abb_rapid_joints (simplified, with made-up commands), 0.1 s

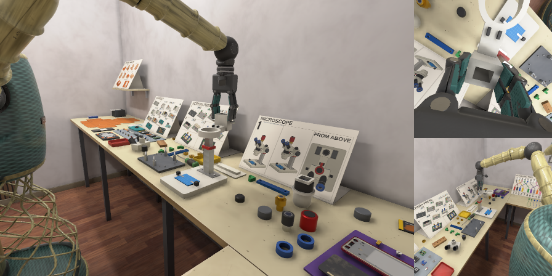R joints 137 32 24 79 -42 -69 -21, 855 -386 273, 1 1 -100, -59 81 0, 54. Torso joints 552. Base. Camera 461 -1110 393, 40 88 -25, 91 -41 2
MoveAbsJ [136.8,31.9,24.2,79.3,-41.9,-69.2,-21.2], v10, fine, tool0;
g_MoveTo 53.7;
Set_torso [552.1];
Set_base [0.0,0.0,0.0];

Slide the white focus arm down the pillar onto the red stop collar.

MoveAbsJ [140.7,29.4,21.8,83.0,-38.9,-68.5,-7.9], v300, fine, tool0;
g_MoveTo 39.6;
